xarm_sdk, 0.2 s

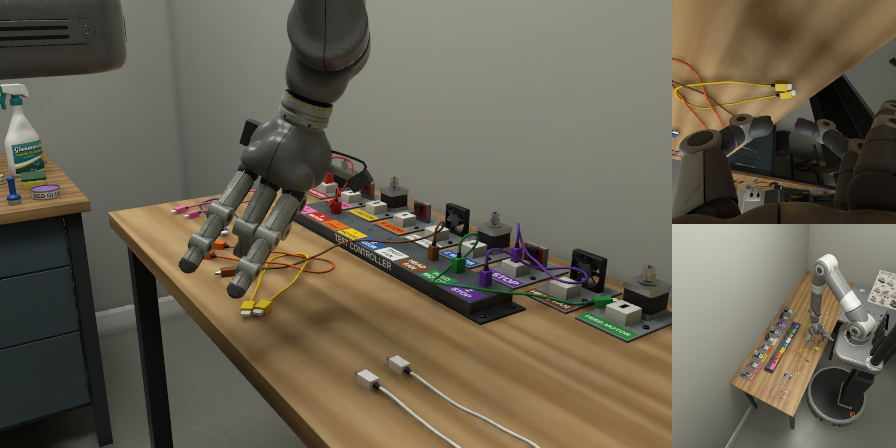R 304 -72 88, -22 26 -94, -83 -56 4, 26, tips 0 -26 158, 30 123 159, 0 24 160, -30 125 157. Base. Camera -84 -749 378, 57 76 -31, 80 -60 -1
arm.set_servo_cartesian([303.6, -72.4, 88.0, 177.6, 19.9, -56.9])
arm.set_gripper_position(147)
arm.move_thumb(0.0, -25.8, 157.7)
arm.move_index(30.3, 122.6, 158.9)
arm.move_middle(0.0, 23.9, 160.1)
arm.move_ring(-30.3, 124.9, 156.8)
base.move(0.0, 0.0, 0.0)

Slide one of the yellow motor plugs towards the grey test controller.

arm.set_servo_cartesian([306.7, -73.2, 60.9, 178.1, 20.1, -58.3])
arm.set_gripper_position(150)
arm.move_thumb(0.0, -25.8, 157.8)
arm.move_index(30.3, 124.7, 156.9)
arm.move_middle(0.0, 23.1, 159.9)
arm.move_ring(-30.3, 124.6, 156.9)
